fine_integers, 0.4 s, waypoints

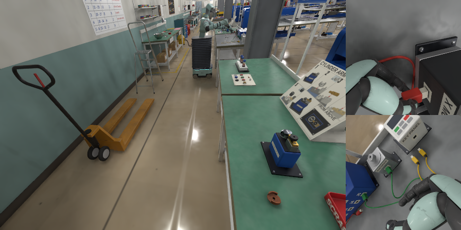R 496 -399 225, 28 93 -25, 51 -36 -78, 17, tips 13 19 104, 13 60 105, 5 37 62. L 666 375 50, 65 -76 0, 2 2 100, 4, tips 14 -27 104, 14 -50 105, 5 -38 53. Base. Camera 171 -3488 600, -24 77 -59, 97 21 -11
49635,-39902,22539,-18429,-3138,-6440,1662,1312,1927,10394,1289,6012,10509,524,3686,6227,66550,37517,4984,14895,5749,5368,404,1401,-2749,10431,1408,-5036,10501,529,-3790,5305,0,0,0

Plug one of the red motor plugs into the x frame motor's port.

49618,-39905,22544,-18420,-3135,-6439,1626,1320,1959,10396,1283,6006,10506,513,3617,6149,67241,37503,5037,14901,5752,5369,0,1555,-4484,9812,1579,-3491,9919,527,-3739,5369,5,-1,1
